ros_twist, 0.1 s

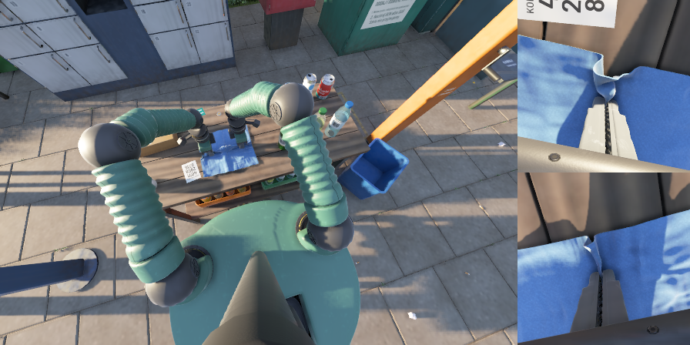R 537 -55 834, 0 0 -100, -100 0 0, 2. L 537 101 834, 0 0 -100, 100 1 0, 2. Base. Camera 86 -15 1600, 35 -10 -93, -28 -96 0

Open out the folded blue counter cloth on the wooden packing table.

right_twist: {linear: {x: 0.095, y: 0.024, z: 0.125}, angular: {x: 0.00, y: 0.00, z: 0.38}}
right_gripper: {position: 0.001}
left_twist: {linear: {x: 0.040, y: 0.015, z: 0.123}, angular: {x: 0.00, y: 0.00, z: 0.38}}
left_gripper: {position: 0.000}
cmd_vel: {linear: {x: 0.000, y: 0.000}, angular: {z: 0.00}}
